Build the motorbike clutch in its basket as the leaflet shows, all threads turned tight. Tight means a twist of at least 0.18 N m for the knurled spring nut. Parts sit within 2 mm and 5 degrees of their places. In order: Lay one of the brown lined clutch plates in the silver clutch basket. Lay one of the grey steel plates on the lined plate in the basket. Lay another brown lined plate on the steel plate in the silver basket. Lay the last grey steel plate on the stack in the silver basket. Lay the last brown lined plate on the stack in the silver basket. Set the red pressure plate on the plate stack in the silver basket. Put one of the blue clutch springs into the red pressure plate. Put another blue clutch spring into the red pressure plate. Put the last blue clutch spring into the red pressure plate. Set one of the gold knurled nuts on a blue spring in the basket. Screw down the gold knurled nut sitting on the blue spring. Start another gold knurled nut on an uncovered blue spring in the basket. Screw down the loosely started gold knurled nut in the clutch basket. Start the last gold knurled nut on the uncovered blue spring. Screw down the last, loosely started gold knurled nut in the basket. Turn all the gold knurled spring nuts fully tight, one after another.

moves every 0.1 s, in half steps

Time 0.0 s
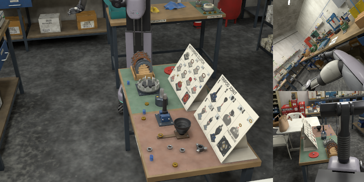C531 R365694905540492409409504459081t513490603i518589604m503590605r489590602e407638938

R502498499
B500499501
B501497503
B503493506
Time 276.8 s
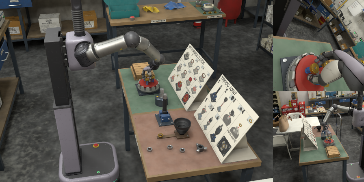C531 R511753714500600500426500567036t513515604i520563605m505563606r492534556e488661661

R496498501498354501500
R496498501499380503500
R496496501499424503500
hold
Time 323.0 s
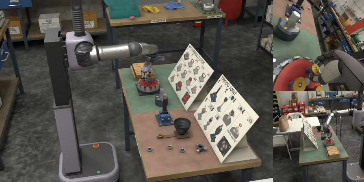C531 R510753713501600500442500418029t512518604i520561605m505560605r492534555e490681675

Rt500504500m500496500
Rt500504500i500496500m500496500
Rt500504500m500496500
Rt500499500i500497500m500501500
Ri500496501m500501500
Rt500506499i500499500m500497499
Rt501517495i499495498m500492497r500500498
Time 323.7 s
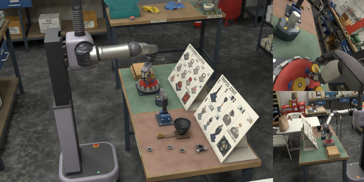C531 R510753713501600500442500418020t513522605i520555606m505555605r492534555e490681675

R498498501500502500500i499494497m500492497
R498498501500516500500t502518495i499493498m500491497r500500497
R498498501500530500500t502518494i499492497
R498498501500542500500r500500498
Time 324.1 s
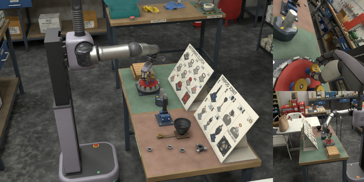C531 R511753713500600500435500424018t512524604i520554605m506555605r492534552e490682674

R496498501500548500500i499493498m499490496r500500498
R496498501500550500500t504520493i499492498m499488495r500500498
R496498501500550500500t505523491i498491497m499487494r500500498
R496498501500550500500t507525490i498490496m499485493r500500498
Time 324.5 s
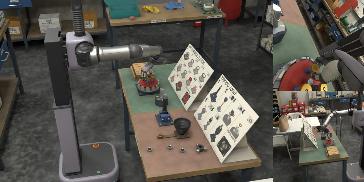C531 R511753713500600500419500442017t509524604i521553605m505555605r492534550e491684672

R496498501500550500500m499486494r500501498
R496498501500550500500t510525491
R497498503500548500500t511525490i497491497r500501499
R495498504500536500500
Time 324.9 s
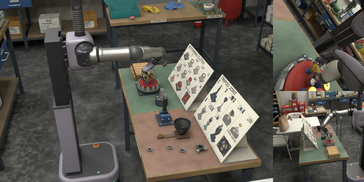C531 R511753713500600499405500469016t507525604i521552604m505555605r492535548e491684669

hold
Rt512525490r500501499
hold
hold
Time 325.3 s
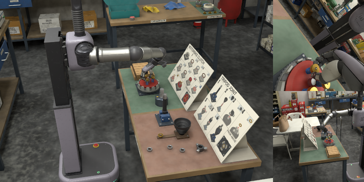C531 R511753713500600499403500474016t508525604i521553605m505554605r492536547e491685667

R497498503500512500500t513525490
R496498501500524500500
R497498499500532500500t512525490i498488496
R497498499500534500500
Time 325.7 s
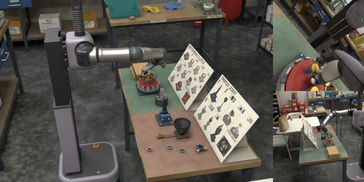C531 R510753714500600499401500486016t509525604i520554605m505552605r492536547e492685666

R499498498500526500500
hold
Rt514526489
hold
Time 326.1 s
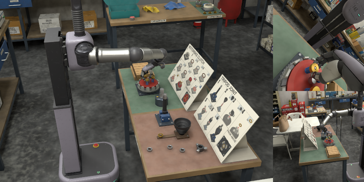C531 R510753714499600500400499494016t509525604i520553605m505553605r492536547e492685664

hold
Rt508513496i498494498m500494497
Rt500499500i500499500m500499500
Rt500498500i500501500m500501500
Rt501497500i500503500m500503500
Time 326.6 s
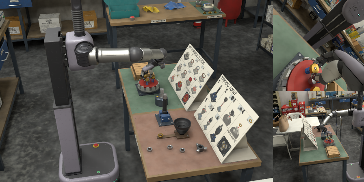C531 R510753714500600499400499495020t507523604i521555605m505554605r492536547e492685664

R499498498t501497500i500504500m500504500
Rt502492500i500508500m500508500r500499502
Rt503492500i500508500m500509500r500499504
Rt503494500r500499504
